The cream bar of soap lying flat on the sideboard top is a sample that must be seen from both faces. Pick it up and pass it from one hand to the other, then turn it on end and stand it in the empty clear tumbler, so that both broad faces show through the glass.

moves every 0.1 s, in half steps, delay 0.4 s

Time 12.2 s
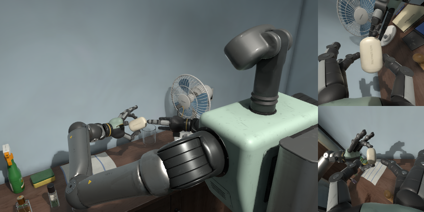C525 R489650521403504525523552582047t500467645i523603629m500531646r477603629e611683461 L470652522571522567523583448049t500535645i523422645m500468646r477422645e441641401

R489498504i500501500r500501500
hold
hold
hold
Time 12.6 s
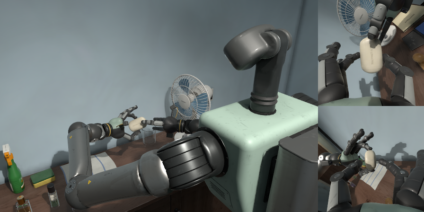C525 R482651523404502526524552582039t500470645i523602629m500527646r477602629e606682461 L470652522571522567523583448049t500535645i523422645m500468646r477422645e441641402

Rt500503500m500497500
Rt500504500m500495500
Rt500504500
Rt500504500m500495500
Rt500504500m500495500
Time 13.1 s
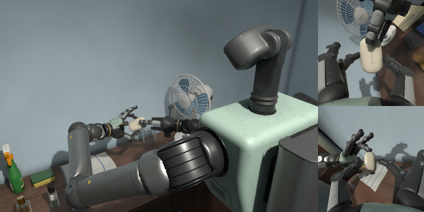C525 R481651524404502526524552582040t500471645i523603629m500528646r477603629e604682462 L470652522571522567523583448049t500535645i523422645m500468646r477422645e441641401

Rt500504500m500495500
Rt500499500m500495500
Rt500506498i500499501m500489496r500499501
Rt500514495i500496504m500478491r500496504
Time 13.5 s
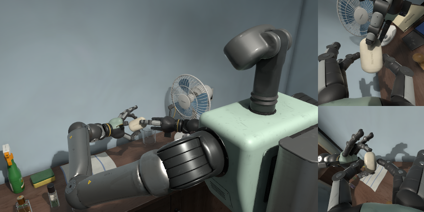C525 R481651524404502526524552582030t500475645i523603629m500522646r477603629e604682462 L470652522571522567523583448049t500535645i523422645m500468646r477422645e441641401

Rt500522491i500494505m500471485r500494505
Ri500493506m500472486r500493506
Rt500521492i500494505m500471486r500494505
R503498500i500494505r500494505
Ri500494505r500494505
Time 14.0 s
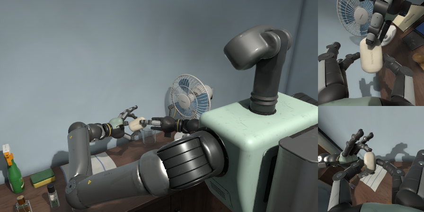C525 R481651524404503526524552582025t500476644i523602630m500518646r477602630e604682462 L470652522571522567523583448049t500535645i523422645m500468646r477422645e441641401

hold
Lt500491499m500513498
Lt500499500m500501500
L501498498t500501500m500500499
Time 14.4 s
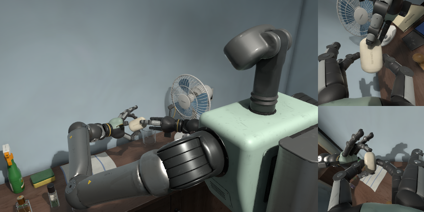C525 R480651524404502526524552582023t500478644i523594636m500518646r477594636e604682462 L470652522571522567523583448049t500535645i523422645m500468646r477422645e441641402

Lm500500499
Lt500501500
Lm500499500
R513496500 L500496494t500504499i500498499m500495500r500498499
R529490506500502497500 L492496488t500509500i500488494m500490501r500488494
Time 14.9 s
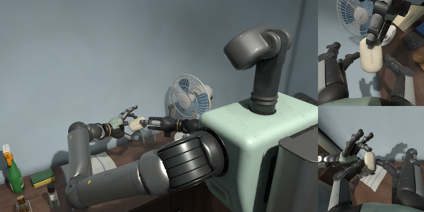C525 R480651524404502526524552582023t500478644i523588641m500518646r477588641e604682462 L470652522571522567523583448052t500536645i523422645m500466647r477422645e441641401

R535486514496506492500 L484496481t500513499i500486492m500489500r500486492
R530486523494510485500 L481494479t500512500i500486492m500490500r500486492
R523488532494514476500 L478492473t500506500i500487491r500487491
R516492540492518472500 L475490468i500489492m500497500r500489492
R509494542493518471500 L475488461i500493494r500493494
